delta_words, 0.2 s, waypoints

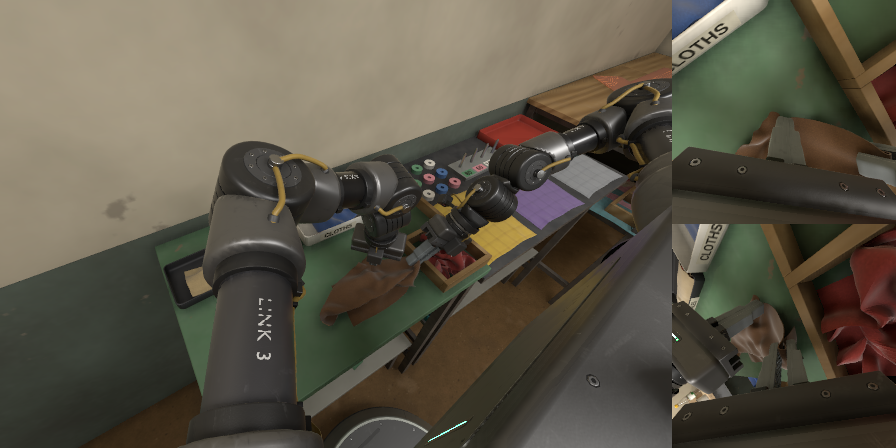R 207 563 409, -58 80 -15, 76 60 25, 9. L 120 599 434, 5 98 20, 96 0 -27, 0. Base. Camera 615, 3 74 67, 100 -5 0

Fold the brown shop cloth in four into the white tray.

R right 0 close 4 L left 5 down 3 away 2 tipaway 0 open 4
